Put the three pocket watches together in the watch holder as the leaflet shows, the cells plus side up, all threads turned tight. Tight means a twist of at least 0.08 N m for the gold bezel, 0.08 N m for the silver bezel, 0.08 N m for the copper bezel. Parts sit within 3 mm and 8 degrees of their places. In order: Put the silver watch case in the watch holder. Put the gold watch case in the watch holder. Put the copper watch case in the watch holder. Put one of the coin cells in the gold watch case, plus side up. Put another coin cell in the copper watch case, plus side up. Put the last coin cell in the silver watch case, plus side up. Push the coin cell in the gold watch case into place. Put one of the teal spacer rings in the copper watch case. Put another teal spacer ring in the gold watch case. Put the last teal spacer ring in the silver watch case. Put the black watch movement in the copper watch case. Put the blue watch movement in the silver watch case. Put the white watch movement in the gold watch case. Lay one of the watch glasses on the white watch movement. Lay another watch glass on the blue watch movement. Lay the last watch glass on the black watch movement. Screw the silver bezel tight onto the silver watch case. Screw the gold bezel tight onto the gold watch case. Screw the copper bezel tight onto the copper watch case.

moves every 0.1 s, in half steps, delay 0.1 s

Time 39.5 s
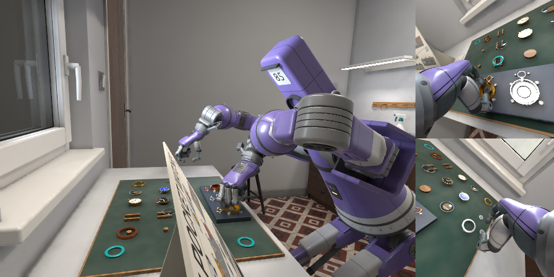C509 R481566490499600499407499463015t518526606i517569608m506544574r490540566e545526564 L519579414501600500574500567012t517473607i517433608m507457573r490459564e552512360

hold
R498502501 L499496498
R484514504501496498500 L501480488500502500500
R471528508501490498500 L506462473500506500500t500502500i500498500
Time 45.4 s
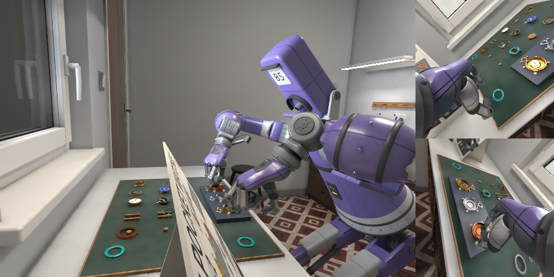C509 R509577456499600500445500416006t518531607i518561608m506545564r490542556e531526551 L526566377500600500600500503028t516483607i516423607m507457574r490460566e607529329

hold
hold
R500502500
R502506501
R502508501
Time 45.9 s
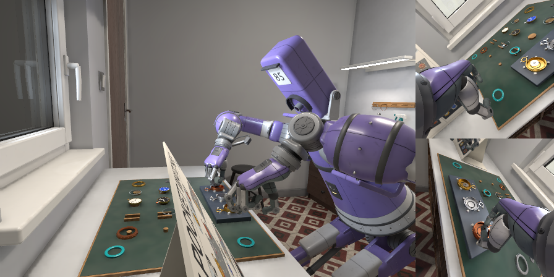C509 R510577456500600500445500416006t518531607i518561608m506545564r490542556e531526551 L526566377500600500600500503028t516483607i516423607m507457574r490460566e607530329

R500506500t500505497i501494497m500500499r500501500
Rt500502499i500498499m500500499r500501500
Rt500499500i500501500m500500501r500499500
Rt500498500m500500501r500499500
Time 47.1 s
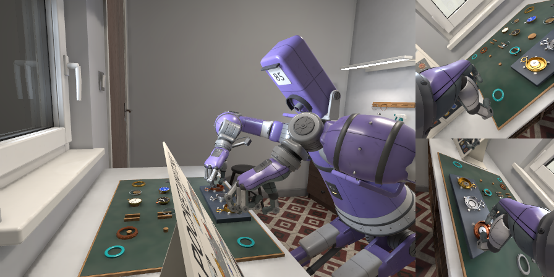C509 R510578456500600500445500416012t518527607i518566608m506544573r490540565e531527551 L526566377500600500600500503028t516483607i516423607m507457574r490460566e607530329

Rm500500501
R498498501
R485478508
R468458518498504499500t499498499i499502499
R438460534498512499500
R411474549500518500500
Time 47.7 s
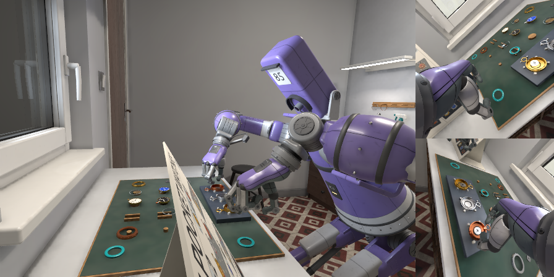C509 R507574457500600500445500417013t518527607i518567608m506544574r490540566e532525552 L526566377500600500600500503028t516483607i516423607m507457574r490460566e607530329

R396488555500524500500
R396498555500526500500e501500502
R396506557500528500500
R396510557500528500500
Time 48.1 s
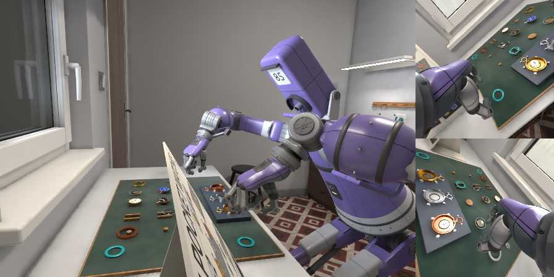C509 R484571469500600499431500428015t517525606i517568607m506544574r490540566e534526555 L526566377500600500600500503028t516483607i516423607m507457574r490460566e607530329

R403520553502528501500
R409524549501526502500
R433530537501522502500
R458530523499516502500
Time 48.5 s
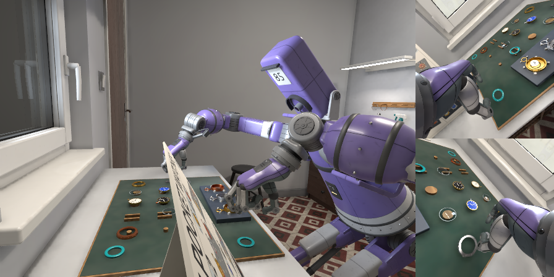C509 R467574479501600500419500441015t517525606i517568607m506544574r490540566e532528553 L526566377500600500600500503028t516483607i516423607m507457574r490460566e607530329

R481520509500510500500
hold
hold
R500500500
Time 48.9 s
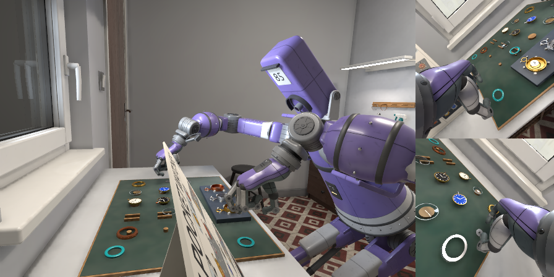C509 R461578482500600500415500447015t517525606i517568607m506544574r490540566e531529552 L526566377500600500600500503028t516483607i516423607m507457574r490460566e607530329

hold
R500504500
R502518501
R502534501e501506502
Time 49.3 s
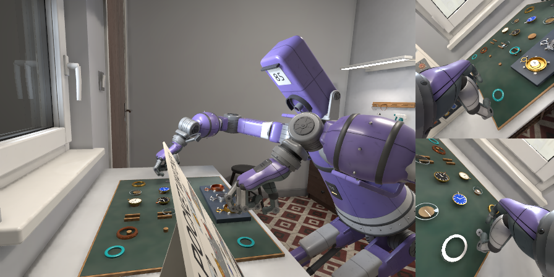C509 R461580482500600500415500447015t517525606i517568607m506544574r490540566e531530552 L526566377500600500600500503028t516483607i516423607m507457574r490460566e607530329

R501536502e501506502
R499524502
R502512501
R500504500
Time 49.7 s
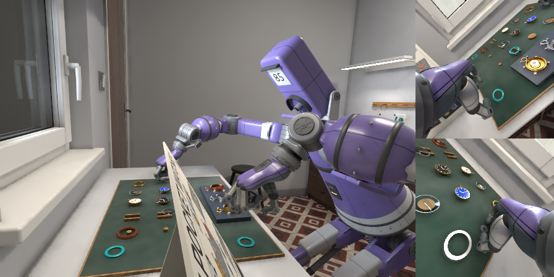C509 R461585483500600500415500447015t517525606i517568607m506544574r490540566e531531552 L526566377500600500600500503028t516483607i516423607m507457574r490460566e607530329

hold
Rt500502500i500498500
Rt501504500i501495500
R500502500
Rt500503500i500495500
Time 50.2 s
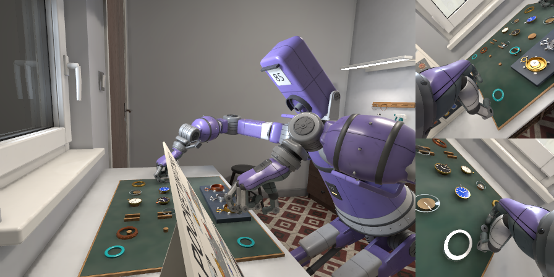C509 R461585483500600500415500447013t517527606i517566608m506544574r490540566e531531552 L526566377500600500600500503028t516483607i516423607m507457574r490460566e607530329

Ri500495500
Rt500502500i500495500
Rt500503500i500495500
Rt500499500i500499500
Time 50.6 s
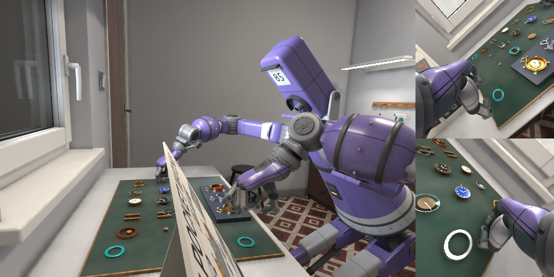C509 R461585483500600500415500447007t517530606i518561608m506544574r490540566e531531552 L526566377500600500600500503028t516483607i516423607m507457574r490460566e607530329

Rt501502499i501497498m500500499r500500499
Rt501505498i501495497m500500497r500500497
Rt501506497i501495497
Rt500506497i501493497m500500497r500500497
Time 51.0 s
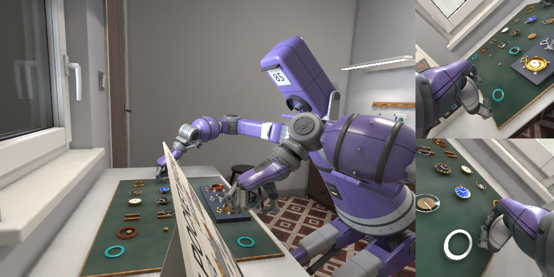C509 R461585483500600500415500447006t518531607i518561608m506544572r490540563e531531552 L526566377500600500600500503028t516483607i516423607m507457574r490460566e607530329

Rm500500497r500500497
Rm500500497
Rm500500497r500501497
hold
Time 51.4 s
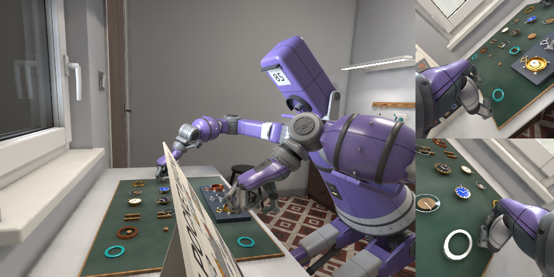C509 R461585483500600500415500447006t518531607i518561608m506544568r490540560e531531552 L526566377500600500600500503028t516483607i516423607m507457574r490460566e607530329

Rm500500497r500501497
R500500500
R500492500m500500497r500501498
R504480495
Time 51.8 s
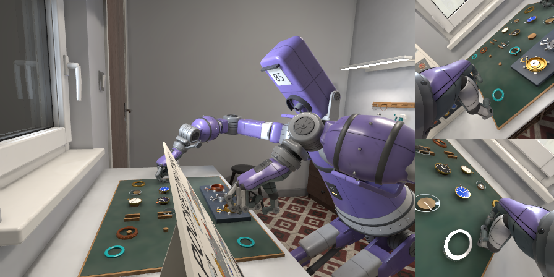C509 R461585483500600500415500447006t518531607i518561608m506544565r490542557e531531552 L526566377500600500600500503028t516483607i516423607m507457574r490460566e607530329

R520464481
R540454464m500501499r500501499
R559454448
R571460435
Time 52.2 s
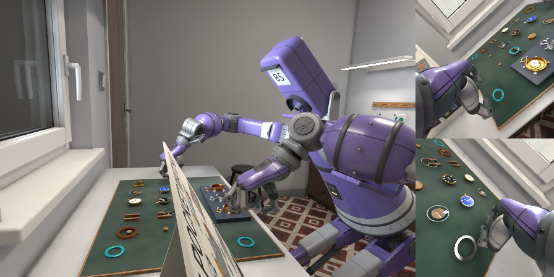C509 R467578478500600500415500447006t518531607i518561608m506544563r490543556e531529552 L526566377500600500600500503028t516483607i516423607m507457574r490460566e607530329

R576472431e490472485
R579478427e486472477
R581484428
R579488429
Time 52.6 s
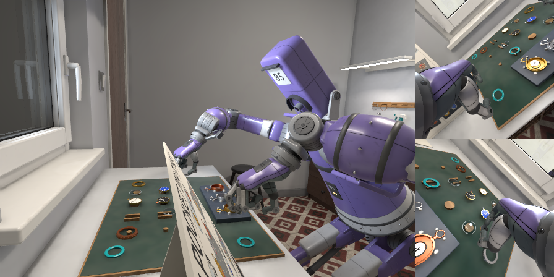C509 R485572462500600500415500447006t518531607i518561608m506545563r490543556e529523547 L526566377500600500600500503028t516483607i516423607m507457574r490460566e607530329

R579492427
R579494427
R581502428
R579508429e469480427
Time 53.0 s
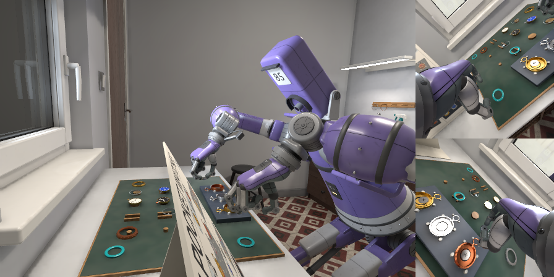C509 R499570449500600500415499447006t518531607i518561608m506545563r490543556e524520540 L526566377500600500600500503028t516483607i516423607m507457574r490460566e607530329

R570518437e473482428
R559524446e476494433
R537528467
R517528484
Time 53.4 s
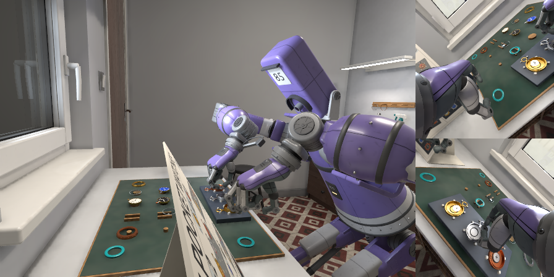C509 R513574436500600500415500447006t518531607i518561608m506545563r490543556e518517525 L526566377500600500600500503028t516483607i516423607m507457574r490460566e607530329

R506518495
hold
hold
hold
R500502500502500501500
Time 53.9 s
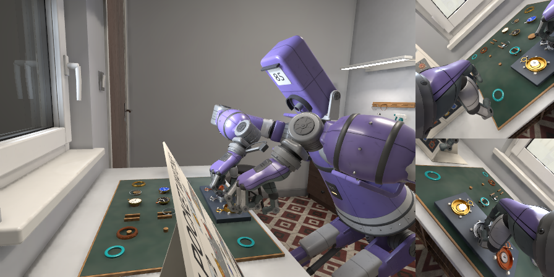C509 R514577435500600499415500447006t518531607i518561608m506545563r490543556e517519522 L526566377500600500600500503028t516483607i516423607m507457574r490460566e607530329

R500506500
R500508500
R500508500t499504498i501494497
Rt500501499i501498499
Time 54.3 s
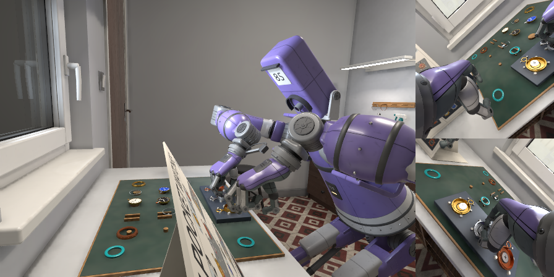C509 R514578435500600500415500447006t518531607i518561608m506545563r490543556e517519521 L526566377500600500600500503028t516483607i516423607m507457574r490460566e607530329

Rt500499500i500501500
hold
Rt500497501i499502500
Rt500496500i499505500m500499504r500499503
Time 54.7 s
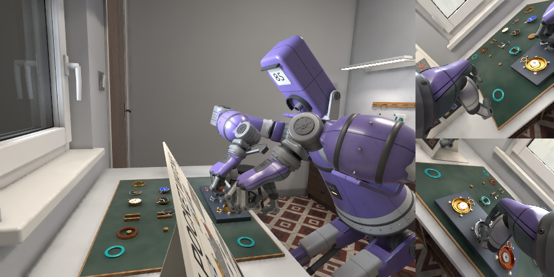C509 R514579435500600500415500447008t518530607i518562608m506545563r490543556e517520521 L526566377500600500600500503028t516483607i516423607m507457574r490460566e607530329

Rt500498500m500500506r500497506
Rm500500506r500497507
Rm500500506r500499506
Ri500500499m500499505r500500504
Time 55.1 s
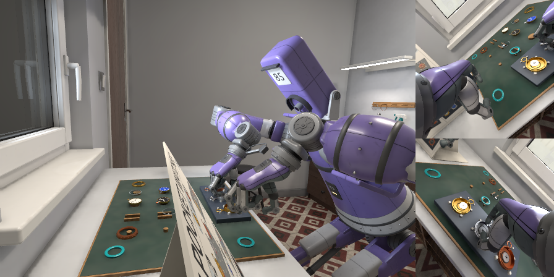C509 R514579435500600500415500447012t518528607i517566608m506544569r490540562e517520521 L526566377500600500600500503028t516483607i516423607m507457574r490460566e607530329

Rr500500503
Rm500500502
hold
R501496498
R499480487
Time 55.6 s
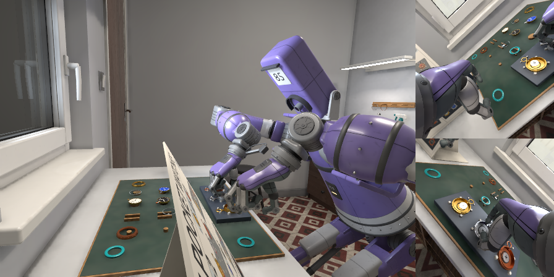C509 R514579435500600500415500447012t518528607i517566608m506544574r490540566e517520521 L526566377500600500600500503028t516483607i516423607m507457574r490460566e607530329

R498466472500498500500t499497499i500503500
R494468442500496500500t499491501i499508500
R489480416500494500500t498489502i498513502
R490494405500494500500t497486508i499512507
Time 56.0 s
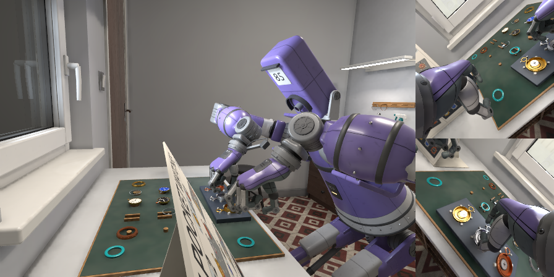C509 R513573427500600500416500446020t517522607i517572608m506544574r490540566e515517511 L526566377500600500600500503028t516483607i516423607m507457574r490460566e607530329

R490504414499492502500t498490507e493502423
R494512436498492501500i499505506e498504443
R496518457t499497502
R498514479
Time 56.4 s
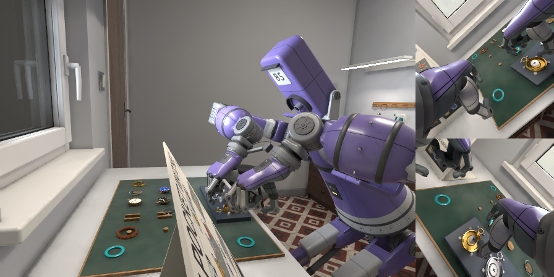C509 R512573412500600501419500442037t515511614i516583615m506544574r490540566e514517500 L526566377500600500600500503028t516483607i516423607m507457574r490460566e607530329

Rt500499501
Rt501500500
hold
hold
R498506499
